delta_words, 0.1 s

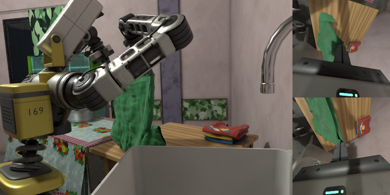R 12 12 1000, 35 90 28, 63 -44 64, 1. L -168 8 1178, 44 88 16, 63 -44 64, 2. Base. Camera 400, -1 12 99, 100 5 0

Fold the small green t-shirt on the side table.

R right 15 down 14 away 14 tipaway 0 close 1 L right 14 down 14 away 16 tipaway 0 close 2 B500500500
